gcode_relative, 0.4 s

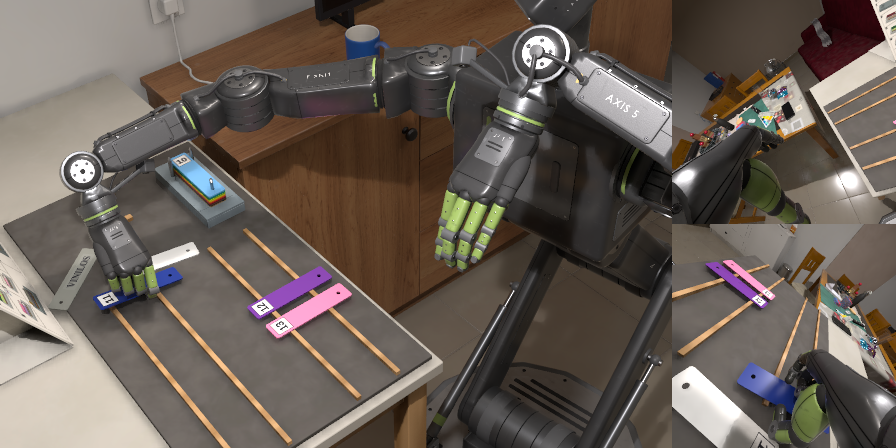R 528 -458 861, -1 -1 -100, 20 98 -2, 18, tips 17 23 107, 17 69 108, 6 44 67, -10 41 60, -21 40 55. L 367 91 1190, 0 0 -100, -100 0 0, 96, tips 15 12 123, 21 -106 124, 4 -106 125, -13 -107 122, -28 -104 102. Base. Camera 1082 577 1945, -53 -54 -65, -67 74 -6

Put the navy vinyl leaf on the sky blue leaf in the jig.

T1 G91 G1 X-34.2 Y-17.8 Z24.1 A0.0 B-0.3 C-12.5 S3.4
T1 M100 (thumb) 0.1 1.8 -0.7
T1 M100 (index) -0.3 -3.7 -1.6
T1 M100 (middle) 0.0 0.0 -3.1
T1 M100 (ring) 0.2 0.9 -3.0
T1 M100 (little) -0.6 1.1 -2.2
T2 G91 G1 X-0.3 Y-0.2 Z0.1
